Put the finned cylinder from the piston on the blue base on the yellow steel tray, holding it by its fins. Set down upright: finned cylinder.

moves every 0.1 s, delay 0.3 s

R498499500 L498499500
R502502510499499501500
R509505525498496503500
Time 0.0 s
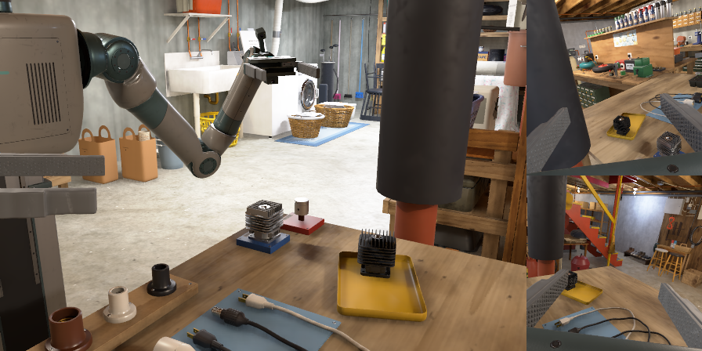C516 R456541377597507525525499403128e354600401 L517526547532507406405502468128e451593611

R516510543496493506500
R521513556494491508500e517498506
R523515563492489510500e521496505
R524516566491487511500e525492503
R523516567491485512500e527488499
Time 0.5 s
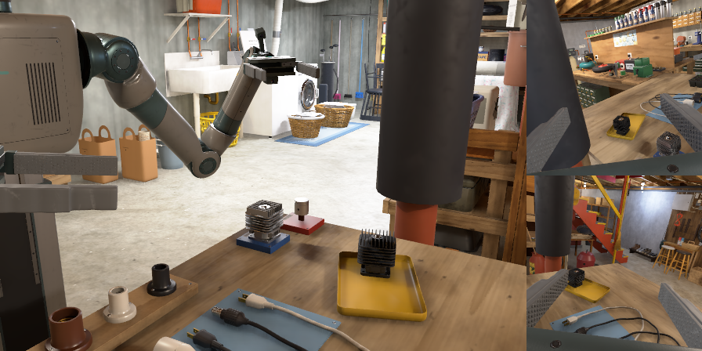C516 R461544388594513530531497405128e356600403 L517526547532507406405501468128e451593611

R522518566490485513500e530485498
R521519566490484514500e533483498
R521520565490484515472e537481500
R521521565490483515500e539479502
R521522564489483515500e541478505
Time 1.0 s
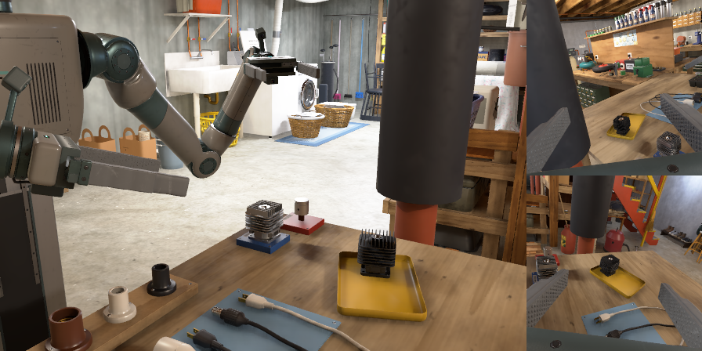C516 R471551414583533544549492413128e367596403 L517526547532507406405501468128e451593611

R521524563489484514500e542477509
R520524563489484514500e543477513
R520526562490484513500e542478517
R520527561490485513500e542479521
R520530559491486512500e539481524
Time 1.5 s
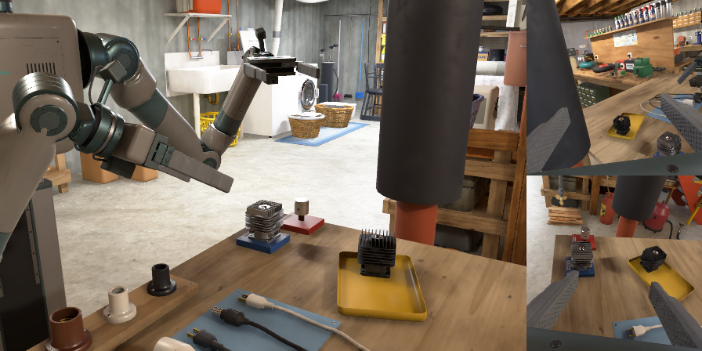C516 R481560440563555555569493428100e383587406 L517526547532507406405501468128e451593611

R520531558491487511500e537483527
R519531552493489509500e532486528
R518529545494492507500e525488523
R513523533496495505500e516491514
Re509494506
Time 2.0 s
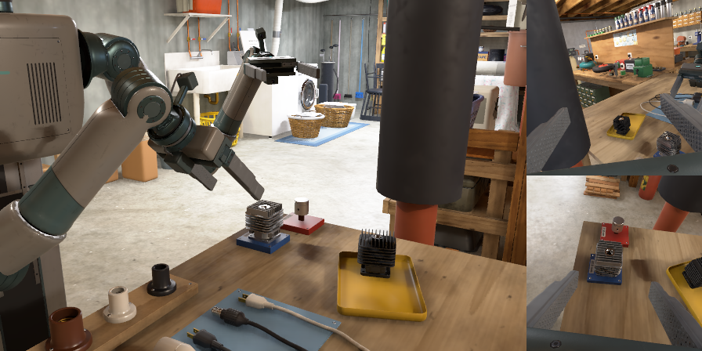C516 R490573464541571557583498444100e399580415 L517526547532507406405501468128e451593611

hold
hold
hold
hold
hold
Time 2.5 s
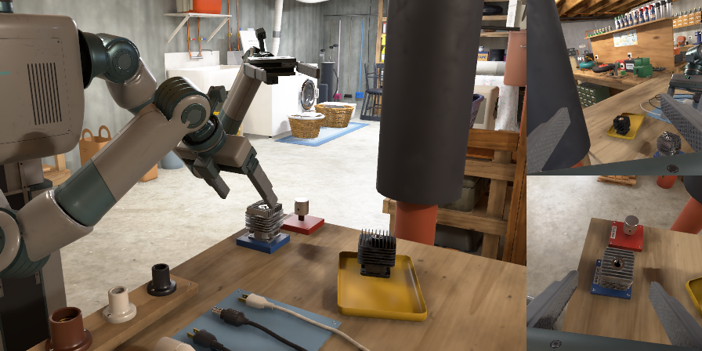C516 R493579472535575556585500448100e403578418 L517526547532507406405501468128e451593611

hold
R498498500
R497498500
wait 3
R500501501
R507514510
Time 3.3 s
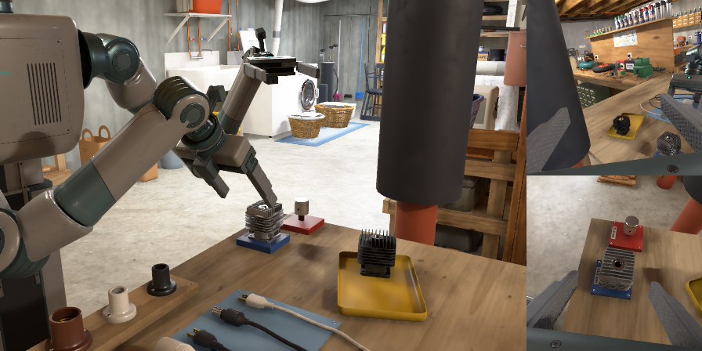C516 R493578472535575556585500447100e403578418 L517526547532507406405501468128e451593611

R515528520500501500500
R520539529
R521542532
R517537528
R513529523
R507517513e501506515
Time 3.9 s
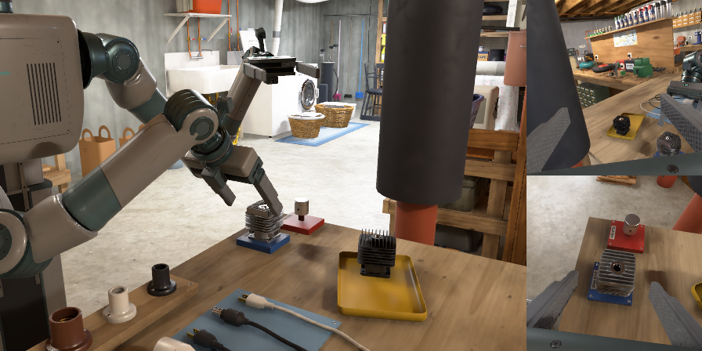C516 R498587479535575556585500447100e404581424 L517526547532507406405501468128e451593611

R503508507
hold
R499500501500500499460
R499499500500500499460
R499499500500500500460
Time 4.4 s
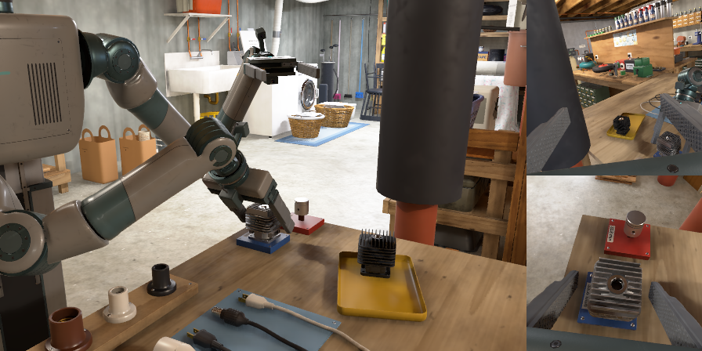C516 R503597486535575556585500447100e404583430 L517526547532507406405501468128e451593611

R498499500500500500460
R498499500500500500490
R498499500500500500490
R498499500500500500490
hold
hold
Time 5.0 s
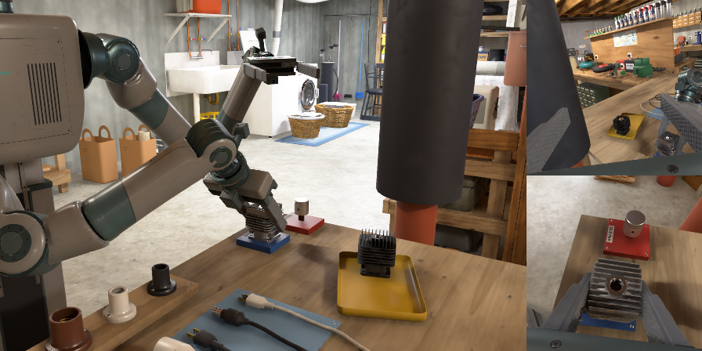C516 R503597486536575556585500447060e404583430 L517526547532507406405501468128e451593611

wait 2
R498493500
R498486500
R498475500
R498466500
R497458500 L498498500
R499454498500501500500e515472486
R509455486501506500500e515469482
R521462472500512500500e513470483
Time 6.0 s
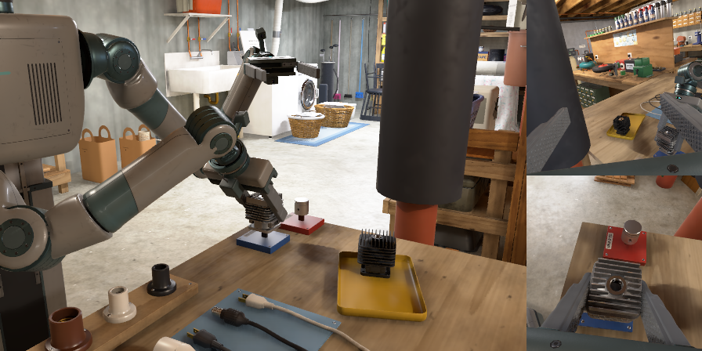C516 R503589486536575556585500447060e407579428 L517526547532507406405501468128e451593611

R532475459501519500500
R537485454500523500500
R537493453500525499500
R535496455500526499500
R533497456500526499500
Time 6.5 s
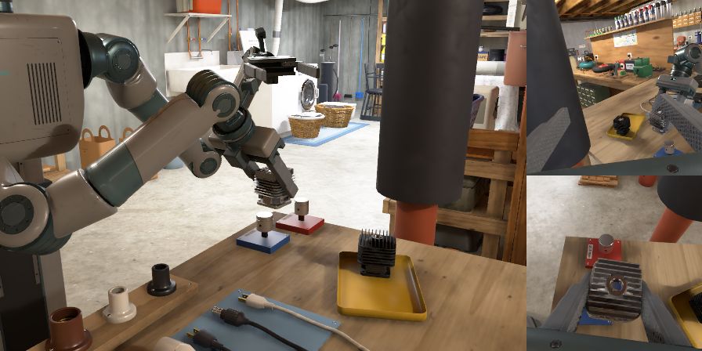C516 R512576475544575549574501433060e411569422 L517526547532507406405501468128e451593611

R532497457500526499500
R532498457499526499500e506484494
R531498458499526499500e506479489
R531498458499526499500e508474488
R530498457500526499500e510472490
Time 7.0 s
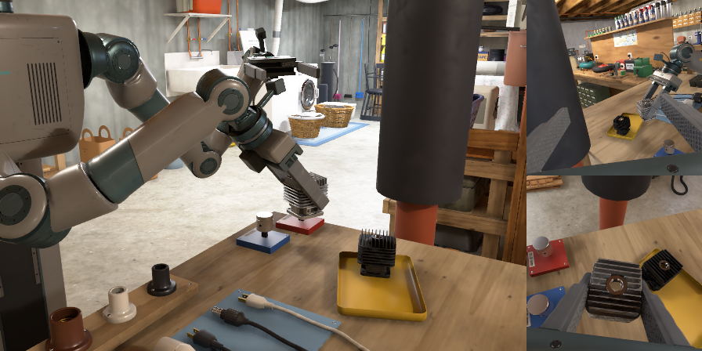C516 R526575457558575531546501411060e413565420 L517526547532507406405501468128e451593611

R531499455500526499500e511468492
R531501453500526499500e513465495
R533507451500526499500e515463500
R533515451500525500500e517462507
R530530456499520499500e516472513
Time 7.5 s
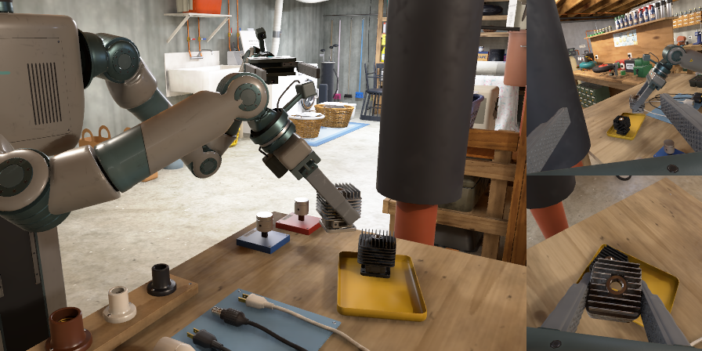C516 R539576440565575508512500401060e416553415 L517526547532507406405501468128e451593611

R523542464499515499500
R514547477
R505543488
R500530496
hold
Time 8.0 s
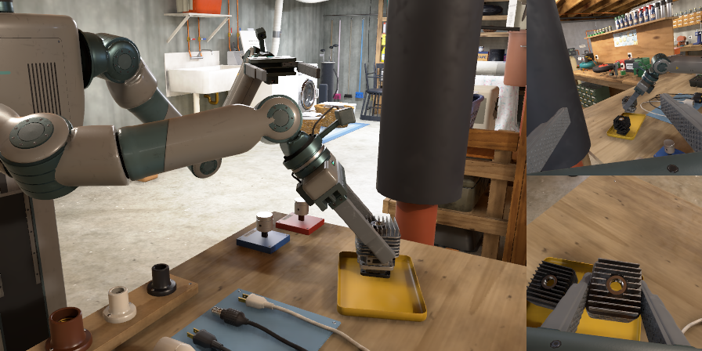C516 R551588424565575491486501401060e422544420 L517526547532507406405501468128e451593611

hold
hold
hold
hold
hold
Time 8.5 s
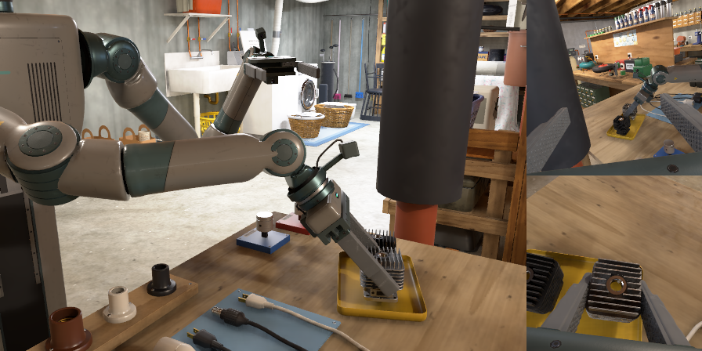C516 R551596423566575490485500401060e422547422 L517526547532507406405501468128e451593611

hold
R498497501
hold
hold
R497503500
R497508500
R497511500
R498509500
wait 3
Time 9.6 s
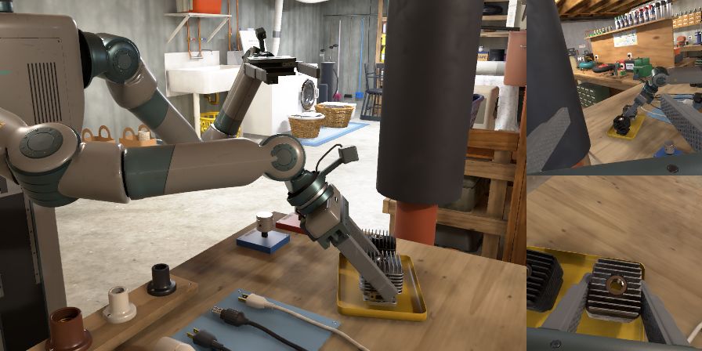C516 R551599423566575490485500401060e421548423 L517526547532507406405501468128e451593611

hold
R498498500
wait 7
R498498500500500500520
hold
hold
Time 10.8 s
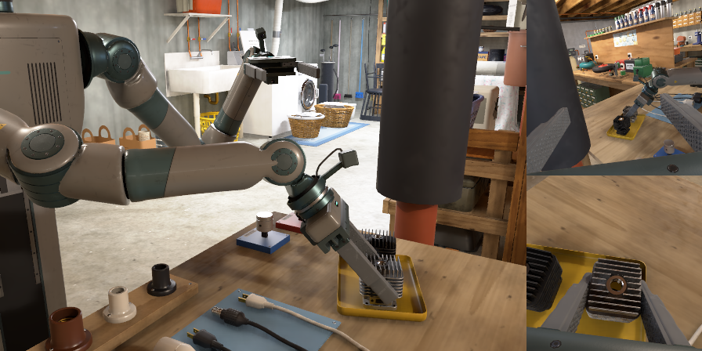C516 R551600423566575490485500401060e422548423 L517526547532507406405501468128e451593611

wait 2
R495493501
R489484502
R481469502
R474454503
R469444504
